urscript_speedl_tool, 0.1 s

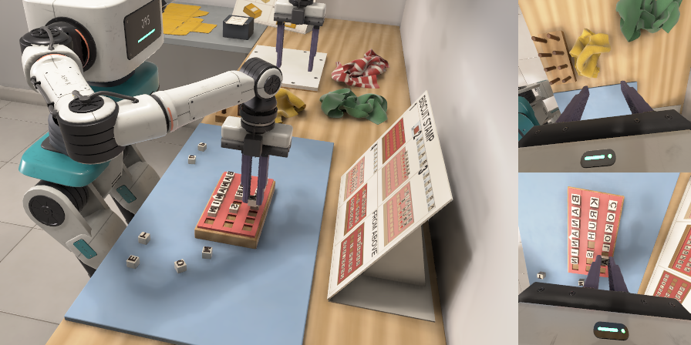R 19 575 787, 0 100 0, 98 0 -21, 17. L 124 461 1261, 0 100 0, 98 0 -21, 77. Base. Camera 664, 3 55 84, 100 -5 0

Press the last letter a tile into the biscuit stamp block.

speedl(in_tool([-0.008, -0.001, 0.029, 0.00, 0.00, 0.00]), a=5) # right
rq_move(255) # right
speedl(in_tool([0.000, 0.000, 0.000, 0.00, 0.00, 0.00]), a=5) # left
rq_move(102) # left
set_base([0.000, 0.000, 0.00])
